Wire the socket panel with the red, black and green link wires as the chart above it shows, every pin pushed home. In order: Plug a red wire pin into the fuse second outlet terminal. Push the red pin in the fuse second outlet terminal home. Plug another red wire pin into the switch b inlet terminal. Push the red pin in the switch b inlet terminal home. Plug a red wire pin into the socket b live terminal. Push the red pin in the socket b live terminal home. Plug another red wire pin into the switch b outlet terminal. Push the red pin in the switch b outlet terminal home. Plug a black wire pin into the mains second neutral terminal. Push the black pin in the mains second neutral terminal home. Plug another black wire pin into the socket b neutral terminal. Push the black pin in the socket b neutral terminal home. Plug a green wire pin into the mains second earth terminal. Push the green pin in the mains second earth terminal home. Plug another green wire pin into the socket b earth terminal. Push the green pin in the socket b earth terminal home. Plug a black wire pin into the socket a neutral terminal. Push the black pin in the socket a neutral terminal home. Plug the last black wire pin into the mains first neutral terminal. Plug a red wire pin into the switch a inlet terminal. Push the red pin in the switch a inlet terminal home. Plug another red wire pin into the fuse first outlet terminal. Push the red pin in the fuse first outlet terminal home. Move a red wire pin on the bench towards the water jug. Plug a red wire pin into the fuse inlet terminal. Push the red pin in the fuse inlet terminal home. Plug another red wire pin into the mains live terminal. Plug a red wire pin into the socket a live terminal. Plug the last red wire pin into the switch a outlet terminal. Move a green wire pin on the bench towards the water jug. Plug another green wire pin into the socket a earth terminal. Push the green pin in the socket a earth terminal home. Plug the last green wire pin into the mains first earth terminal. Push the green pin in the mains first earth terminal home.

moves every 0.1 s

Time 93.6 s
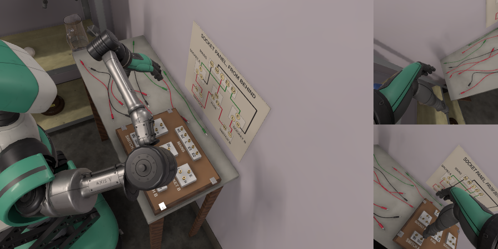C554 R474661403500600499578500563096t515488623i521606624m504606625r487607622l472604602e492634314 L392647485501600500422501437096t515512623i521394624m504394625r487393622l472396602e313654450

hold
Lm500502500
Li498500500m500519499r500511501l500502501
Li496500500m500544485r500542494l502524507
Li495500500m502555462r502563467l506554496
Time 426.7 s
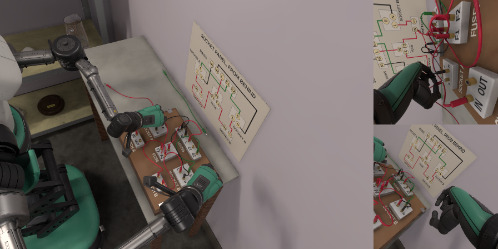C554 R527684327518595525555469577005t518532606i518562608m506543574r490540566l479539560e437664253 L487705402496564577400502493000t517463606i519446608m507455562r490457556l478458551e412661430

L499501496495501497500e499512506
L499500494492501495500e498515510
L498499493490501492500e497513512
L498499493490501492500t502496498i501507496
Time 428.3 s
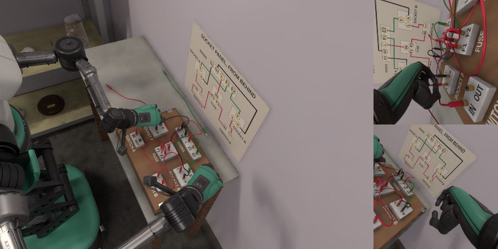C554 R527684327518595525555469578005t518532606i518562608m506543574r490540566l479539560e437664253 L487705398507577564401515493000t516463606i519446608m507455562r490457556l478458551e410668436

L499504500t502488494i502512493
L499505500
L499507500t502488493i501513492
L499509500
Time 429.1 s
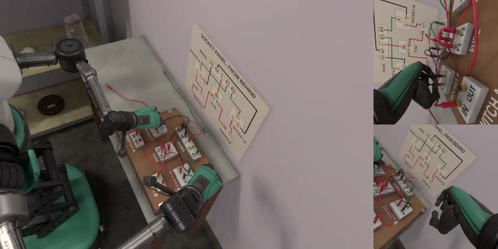C554 R527684327518595525555469577005t518532606i518562608m506543574r490540566l479539560e437664253 L486708398508577563401516493000t515462605i520445609m507455563r490457556l478458551e410669436

hold
hold
hold
hold
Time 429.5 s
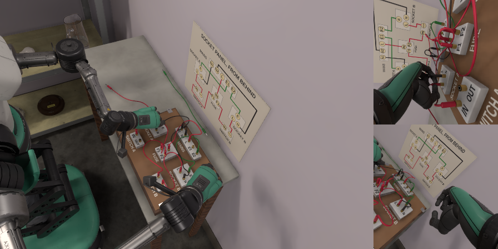C554 R527684327518595525555469577005t518532606i518562608m506543574r490540566l479539560e437664253 L486708398508577563401516493000t515462605i520445609m507455563r490457556l478458551e410669436

hold
L499505501t503491496i501512493r500500501
L499504501t502503504i499499500m500501504r500500503l501502502
L499503501t500519508i496482504m500500506r500502505l501502506
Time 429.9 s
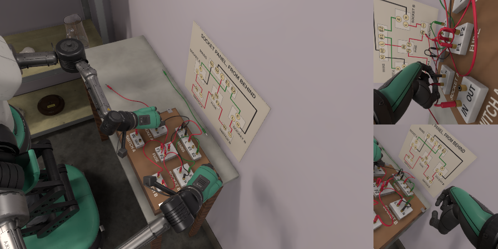C554 R527684327518595525555469577005t518532606i518562608m506543574r490540566l479539560e437664253 L486708398508577563401515493000t516463607i520444609m507456565r490457558l478459552e410669436

L500501500t499524507i495474504m500502508r500502506l501502507
L500496500t497521503i495473503m500501508
L500493499t499514500i496480500l500501504
L500492499t500509499i499492499m499499504r500500502l500500502
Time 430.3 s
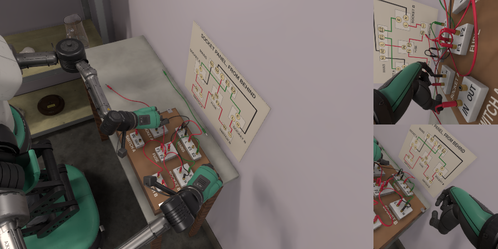C554 R527684327518595525555469577005t518532606i518562608m506543574r490540566l479539560e437664253 L486707398507577564401515493035t514486612i514415613m507457574r490459563l479461559e410669436

R499500501 L500492498t500503500i500501500r500500502
R496501505500501501500 L500492498t501500500i501505500m500499500r500500502
R491501511 L500492497m500500499
R484500520499502501500 L499492497r500501501
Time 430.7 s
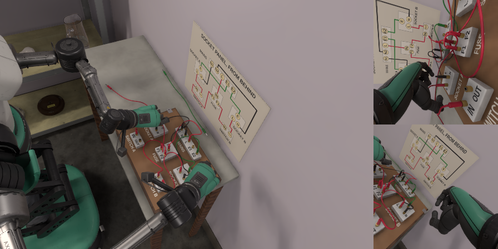C554 R525685330517595525556470577005t518532606i518562608m506543574r490540566l479539560e437665253 L487704397507577564401515493037t515489612i515417613m506456575r490459565l478461560e411668435

R477500528498502502500 L499491497
R471501536498503503500 L499490497
R468502541497503503500 L499489498e500492499
R466502543497503503500 L497484501499500500500e499489503
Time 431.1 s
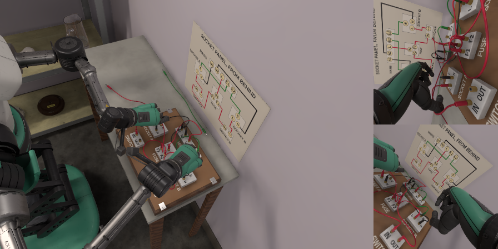C554 R512685345515597520560475576005t518532606i518562608m506543574r490540566l479539560e438664254 L486699395507577564401515493037t515489612i515417613m506456574r490460566l478461560e411666434

R465501543497503503500 L495479505497500500500e497483509
R465502542498503503500e513487510 L490476514495500501500e492480520
R466501543498503503500 L486475523493501501500e486483531
R466500543498503503500 L480480534492501502500
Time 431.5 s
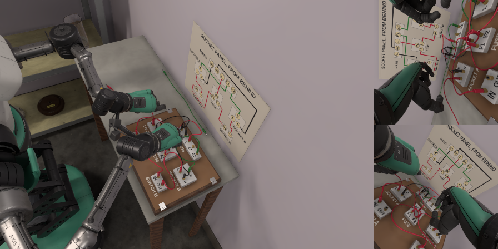C554 R498686362512598516565480574005t518532606i518562608m506543574r490540566l479539560e443659258 L481690402508582557401514493037t515489612i515417613m506456574r490460566l478461560e407659442

R465503543497503503500 L475488542491500502500
R466502543497503503500 L472495548491500502500
R466502543497503503500e522471532 L471499550491500502500e460508550
R466502542498504503500e520469537 L470501550491500502500e455508547
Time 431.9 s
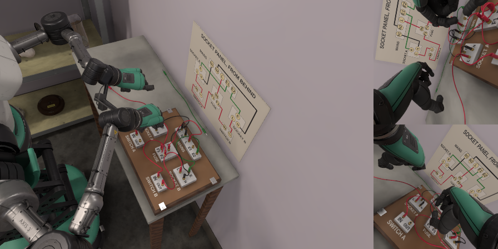C554 R483687379509599511569486571005t518532606i518562608m506543574r490540566l479539560e452649269 L469688421507588546401511492037t515489612i515417613m506456574r490460566l478461560e393661462

R465501542498504503500 L470500550491500502500e451509542
R465502542497503503500 L470501550490500503500e448513537
R466501543497503503500 L471500550490501503500e445514532
R466502542498503503500 L470502550491501502500
